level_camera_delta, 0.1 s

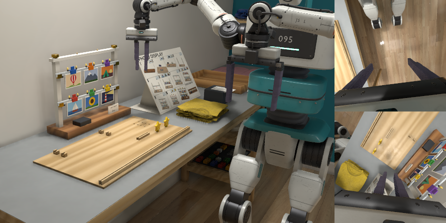R -101 325 1581, 0 100 1, -100 0 6, 26. L 259 312 1054, 0 100 0, 85 0 -53, 128. Base. Camera 574, 1 31 95, 100 -3 0

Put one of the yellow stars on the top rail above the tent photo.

R529538479499514499500 L500500500
